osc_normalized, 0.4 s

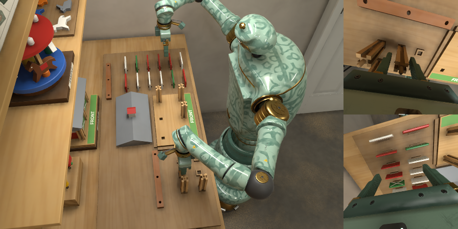R 444 -304 197, 0 0 -100, 0 100 0, 110. L 436 318 97, 0 1 -100, -1 -100 -1, 46. Base. Camera 540 874 1193, -7 -60 -80, -99 11 0

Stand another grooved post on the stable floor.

[0.000, 0.000, 0.000, 0.000, 0.000, 0.000, -1.00, 0.003, 0.001, -0.001, 0.000, 0.000, 0.000, 0.72, 0.000, 0.000, 0.000]
